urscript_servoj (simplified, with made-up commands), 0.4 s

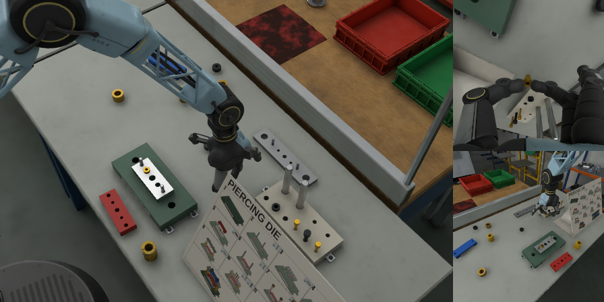R joints 10 44 2 102 -14 31 -36, 738 -136 948, 6 -12 -99, 78 63 -3, 11, tips 0 -20 158, 30 101 173, 0 14 160, -30 101 173. Torso joints 607. Base. Camera 389 -820 2118, 26 54 -80, 90 -43 0
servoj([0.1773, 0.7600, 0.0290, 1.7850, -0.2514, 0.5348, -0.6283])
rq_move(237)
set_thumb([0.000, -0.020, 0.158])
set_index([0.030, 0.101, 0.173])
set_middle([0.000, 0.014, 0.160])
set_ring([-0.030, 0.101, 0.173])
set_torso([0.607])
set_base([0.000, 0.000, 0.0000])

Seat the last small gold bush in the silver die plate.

servoj([0.0899, 0.6138, -0.0132, 2.0105, -0.1925, 0.4905, -0.4465])
rq_move(255)
set_thumb([0.000, -0.014, 0.155])
set_index([0.030, 0.097, 0.175])
set_middle([0.000, 0.005, 0.156])
set_ring([-0.030, 0.097, 0.175])
